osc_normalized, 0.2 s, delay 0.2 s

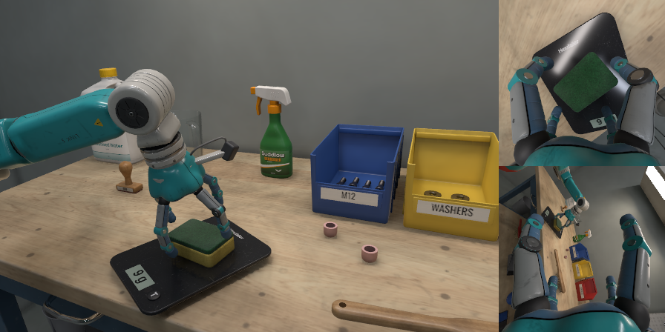R 361 -76 1192, -8 99 -7, 92 10 38, 126, tips 0 -73 123, 72 0 123, 0 72 123, -72 0 123. L 342 479 968, 24 11 -96, 59 -81 5, 104, tips 0 59 123, 58 0 123, 0 -59 123, -59 0 123. Camera 273 -27 1253, 29 89 -36, 94 -33 -6

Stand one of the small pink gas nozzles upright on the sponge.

[0.000, 0.000, 0.000, 0.000, 0.000, 0.000, -1.00, 0.000, 0.000, 0.000, 0.000, 0.000, 0.000, 0.000, 0.000, 0.000, 0.000, 0.000, 0.000, 0.260, -0.037, 0.045, -0.037, -0.052, 0.152, -0.18, 0.000, -0.008, 0.001, -0.038, 0.000, 0.000, 0.000, 0.038, 0.000, 0.038, 0.000, 0.000]
